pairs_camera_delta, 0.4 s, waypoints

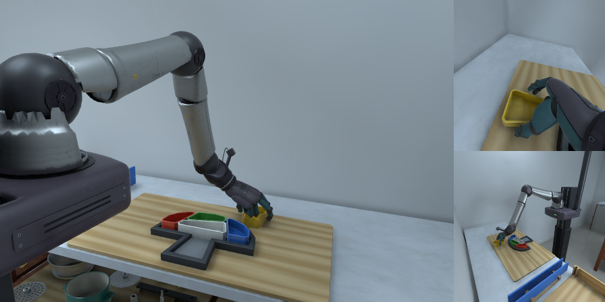R 89 197 1066, 22 78 58, 88 10 -47, 87, tips 15 -4 124, 24 98 126, 6 98 126, -10 40 66, -22 39 60. Base. Camera 501, 3 -97 -25

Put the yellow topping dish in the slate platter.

position x=+0 y=+1 z=+0 grip=-10 thumb thumb_x=+0 thumb_y=+6 thumb_z=+0 index index_x=+0 index_y=-4 index_z=+0 middle middle_x=+0 middle_y=-4 middle_z=+0 ring ring_x=+0 ring_y=+0 ring_z=+0 little little_x=+0 little_y=+0 little_z=+0 | base forward=+0 left=+0 turn_left=+0.0
